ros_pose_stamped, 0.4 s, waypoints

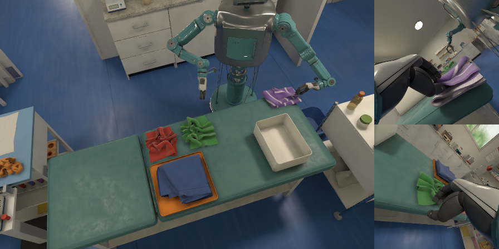R 464 -211 846, 10 1 -99, 99 6 10, 27, tips 15 26 124, 21 68 125, 4 68 125. L 252 459 746, 36 -65 -67, -33 59 -74, 21, tips 15 -29 124, 21 -65 125, 4 -65 125. Base. Camera 1589 16 2253, -52 -17 -84, -21 97 -7
right_pose: {position: {x: 0.4641, y: -0.2105, z: 0.8462}, orientation: {x: 0.686, y: 0.726, z: 0.040, w: 0.034}}
right_gripper: {position: 0.0274}
right_thumb: {thumb_x: 0.0152, thumb_y: 0.0258, thumb_z: 0.1244}
right_index: {index_x: 0.0211, index_y: 0.0680, index_z: 0.1252}
right_middle: {middle_x: 0.0042, middle_y: 0.0685, middle_z: 0.1250}
left_pose: {position: {x: 0.2524, y: 0.4587, z: 0.7463}, orientation: {x: -0.229, y: 0.885, z: -0.392, w: 0.101}}
left_gripper: {position: 0.0214}
left_thumb: {thumb_x: 0.0148, thumb_y: -0.0287, thumb_z: 0.1243}
left_index: {index_x: 0.0209, index_y: -0.0651, index_z: 0.1252}
left_middle: {middle_x: 0.0041, middle_y: -0.0653, middle_z: 0.1251}
base: {forward: 0.0000, left: 0.0000, turn_left: 0.000}

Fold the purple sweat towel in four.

right_thumb: {thumb_x: 0.0152, thumb_y: 0.0256, thumb_z: 0.1244}
right_index: {index_x: 0.0211, index_y: 0.0678, index_z: 0.1252}
left_pose: {position: {x: 0.2467, y: 0.4700, z: 0.7512}, orientation: {x: -0.227, y: 0.885, z: -0.393, w: 0.103}}
left_gripper: {position: 0.0249}
left_thumb: {thumb_x: 0.0147, thumb_y: -0.0275, thumb_z: 0.1243}
left_index: {index_x: 0.0209, index_y: -0.0665, index_z: 0.1251}
left_middle: {middle_x: 0.0041, middle_y: -0.0667, middle_z: 0.1250}
